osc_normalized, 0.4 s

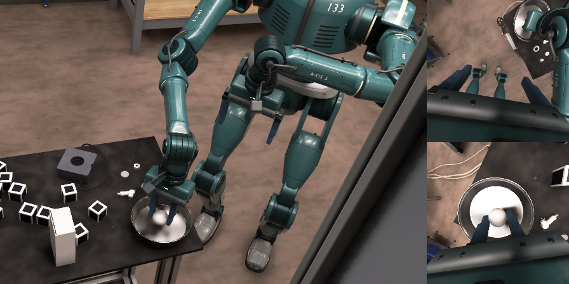R 633 -125 41, 17 0 -98, 0 -100 0, 38. L 480 -12 276, 0 0 -100, 0 -100 0, 110. Camera 1404 130 1076, -71 -16 -68, -38 91 18

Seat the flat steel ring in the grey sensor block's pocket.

[0.000, 0.000, 0.000, 0.000, 0.000, 0.000, 0.11, 0.000, 0.000, 0.000, 0.000, 0.000, 0.000, -1.00]
